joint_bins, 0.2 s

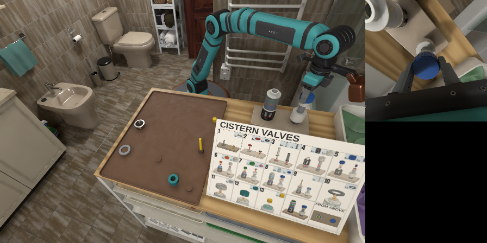R joints -24 20 64 0 96 -6, 787 322 172, 0 0 -100, -51 86 1, 48. Base. Camera 1304 -191 737, -67 2 -74, 15 98 -11

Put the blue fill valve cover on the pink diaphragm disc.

127 128 127 127 129 214 87 128 128 128
